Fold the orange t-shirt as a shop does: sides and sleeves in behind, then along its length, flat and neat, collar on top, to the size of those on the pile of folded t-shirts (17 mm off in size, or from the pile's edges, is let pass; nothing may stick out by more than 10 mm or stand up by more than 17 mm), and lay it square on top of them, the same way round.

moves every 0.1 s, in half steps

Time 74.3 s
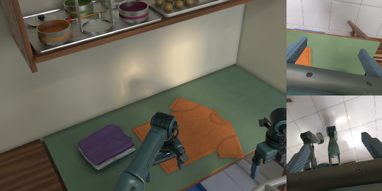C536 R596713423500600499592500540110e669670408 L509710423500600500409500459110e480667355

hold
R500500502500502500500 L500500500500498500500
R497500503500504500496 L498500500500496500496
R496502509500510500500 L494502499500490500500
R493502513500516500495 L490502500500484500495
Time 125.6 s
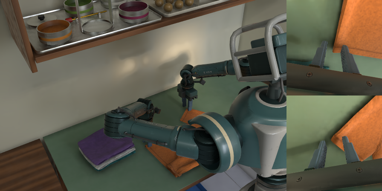C536 R551767577503600495550495413034e612688547 L495767513503600496556495418030e472679452

R500506500 L501506496
R500506500 L501508496
R500506500 L500506498
R500506500 L500506500
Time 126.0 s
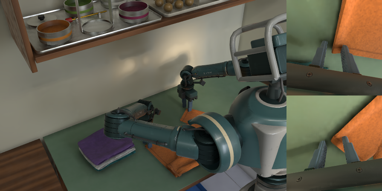C536 R551769577503600495550495413034e612689546 L496768513503600496556495418030e472680452

R500506500 L500506500
R500506500 L500506500
R500506500 L500506500
R500506500 L500506500
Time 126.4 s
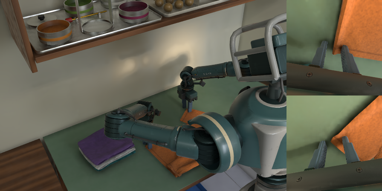C536 R551770577503600495550495413034e611689546 L496770513503600496556495418030e472680452

R500506500 L500504500
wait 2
L500502500
R500504498 L500504500
R500506500
L500506500
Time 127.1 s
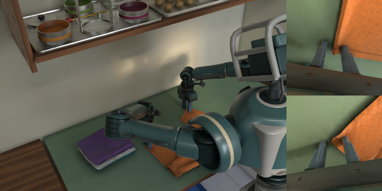C536 R551770577503600496550495413034e611690546 L496770513503600496556495418030e472681452

R500506498500500500496 L500506498500500500496
R503506497 L503504497
R503506497500500500495 L503506497500500500494
R503506497 L503506497
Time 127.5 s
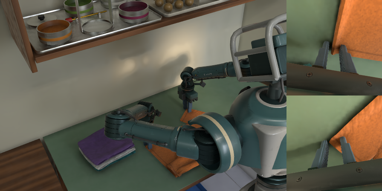C536 R551770576503600495550495413026e612690546 L496770512502600496556495417023e472681452

R503506497500500500495 L500504498500500500496
R503506495 L503504497
R503508497502500500495 L500506498500500500496
R503506497 L503504497
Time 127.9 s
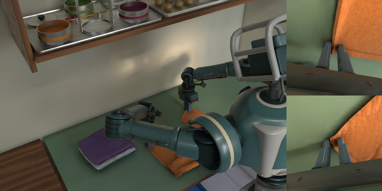C536 R552770575502600496550495414016e613689547 L497770511502600495556495417015e472681452

R502506499500500500496 L501506496502500500495
R503506497 L503506497
R503508497500500500497 L501506496500500500497
R503506495
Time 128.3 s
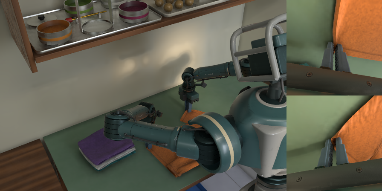C536 R552770575502600496550495414009e614689547 L497770511502600496556495417006e472680451

R503506497500500500497 L501506496500500500497
R503506495 L503504495
hold
R503506497 L501506496
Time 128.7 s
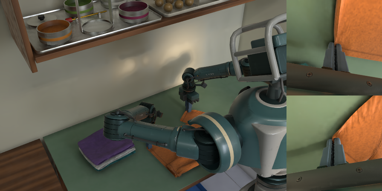C536 R552770574502600496550495414003e615689548 L497770511502600496556496417002e471680451

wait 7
R502508499
hold
R502506499
L501508496
hold
L501506496
hold
hold
hold
hold
hold
hold
R502508499
hold
R502506499
hold
hold
hold
hold
hold
hold
R502508499
hold
R502506499
L501508496
hold
L501506496
hold
R502508499
hold
R502506499
hold
hold
hold
hold
hold
hold
R502508499 L501508496
hold
R502506499 L501506496
hold
hold
hold
hold
hold
hold
R503504497
R503498497500500500500 L501504496500500500500
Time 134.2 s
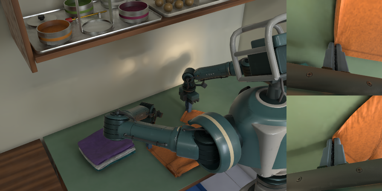C536 R552770574502600496550495414003e615688548 L497770510502600496556496417002e471680451

R505492497502500500500 L501502496502500500500
R505486495504500501495 L501500496504500499500
R503480495504500501500 L501498494504500499500
R504474493503500503500 L501496496506500501500
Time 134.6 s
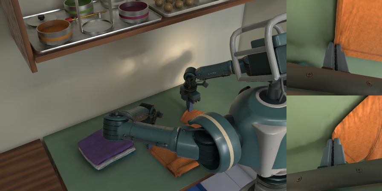C536 R553767573502600498550497414002e618686549 L498770510502600499556498417002e471680449

R504470491505500503500 L502492499506500501500
R507468487505500503500 L503490497508500502500
R510466484505500503500 L503490497510500500500
R514462479507500504500 L501490494510500500500
